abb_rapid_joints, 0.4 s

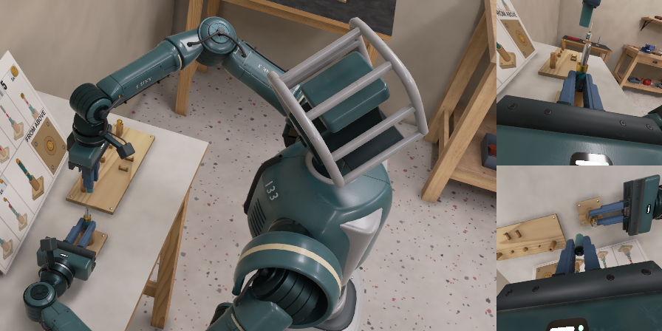R joints 114 6 -113 74 -61 80 60, 497 5 1057, -1 -1 -100, -1 100 -1, 14. L joints 34 31 -42 77 134 -63 88, 489 45 950, 1 -100 0, -100 -1 0, 14. Torso joints 418. Base. Camera 112 881 2048, 6 -73 -68, -95 -24 18
T_ROB_R: MoveAbsJ [114.0,5.7,-112.6,73.8,-61.0,79.9,59.8], vmax, fine, tool0;
T_ROB_R: g_MoveTo 14.4;
T_ROB_L: MoveAbsJ [33.7,30.6,-42.0,77.4,134.3,-62.9,88.1], vmax, fine, tool0;
T_ROB_L: g_MoveTo 13.8;
Set_torso [418.2];
Set_base [0.0,0.0,0.0];

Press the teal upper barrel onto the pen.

T_ROB_R: MoveAbsJ [112.5,0.8,-112.1,71.1,-61.1,79.0,62.2], vmax, fine, tool0;
T_ROB_R: g_MoveTo 0.4;
T_ROB_L: g_MoveTo 0.0;
Set_base [-0.1,-0.1,0.0];
